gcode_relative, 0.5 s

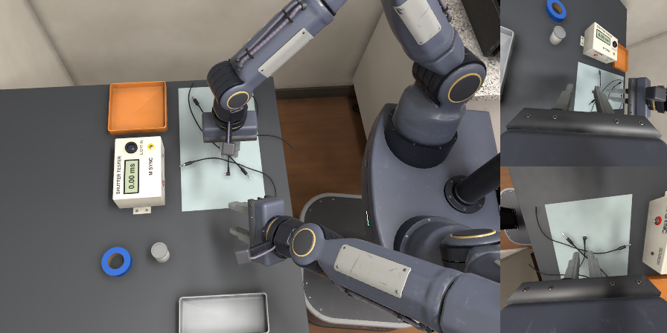R 501 -59 72, -2 10 -99, 99 14 0, 15. L 473 120 147, 57 -40 -72, 14 -82 56, 40. Camera 471 361 919, -2 -42 -91, -100 -7 5

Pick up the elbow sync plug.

T1 G91 G1 X0.2 Y5.1 Z-17.4 A0.0 B0.0 C-0.5 S15.3
T2 G91 G1 X-0.9 Y-0.8 Z-0.6
